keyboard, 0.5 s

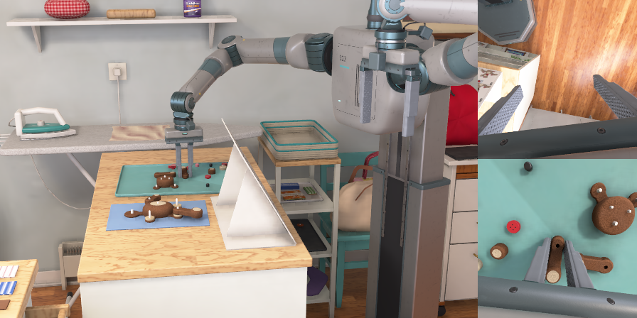R -195 716 2216, 0 100 0, -97 0 -23, 25. L 320 338 1391, 0 100 0, 48 0 -87, 128. Base. Camera 736, 0 29 96, 100 1 0

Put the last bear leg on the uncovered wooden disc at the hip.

R> d1 r34 s2 x2
